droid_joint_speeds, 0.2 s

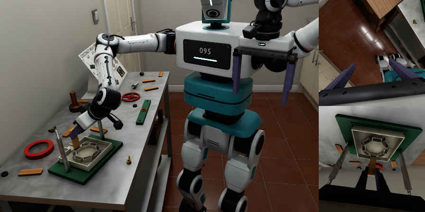R joints 100 20 -117 77 69 -102 -49, 577 -305 118, 17 -72 -67, 97 23 -1, 25. L joints 0 133 31 123 140 -87 44, 295 265 304, 0 0 -100, 0 -100 0, 128. Torso joints 381. Base. Camera 991 491 641, -67 -59 -46, -63 77 -7

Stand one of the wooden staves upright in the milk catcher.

[-0.05, -0.01, -0.01, -0.02, -0.03, 0.03, 0.02, 0.88, 0.00, 0.00, 0.00, 0.00, 0.00, 0.00, 0.00, 0.00, 0.000, 0.000, 0.000, 0.00]
